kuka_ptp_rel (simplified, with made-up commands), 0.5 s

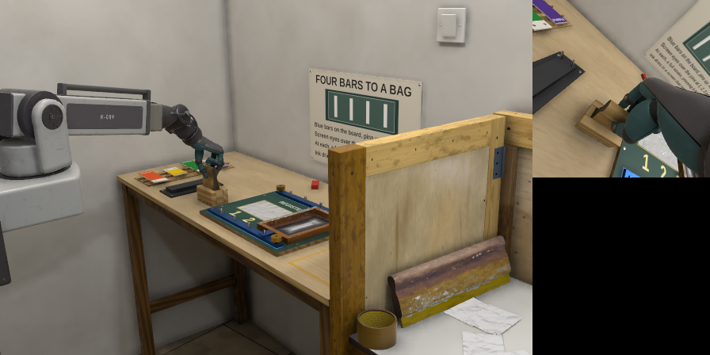R joints -24 78 42 -20 -45 33, 629 222 98, 0 0 -100, 100 1 0, 9, tips 15 32 122, 24 56 122, 1 56 123, -8 29 69, -17 30 60. Torso joints 704. Base. Camera -258 -1422 645, 53 79 -29, 82 -57 -4

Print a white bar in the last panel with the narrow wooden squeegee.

PTP_REL {A1 0.11, A2 2.81, A3 -4.9, A4 0.94, A5 -2.62, A6 -1.40}
GRIP(0.0)
SET_index({index_x -0.5, index_y -1.1, index_z 0.4})
SET_ring({ring_x 0.2, ring_y 0.2, ring_z -4.2})
SET_little({little_x -0.8, little_y 0.9, little_z -2.5})
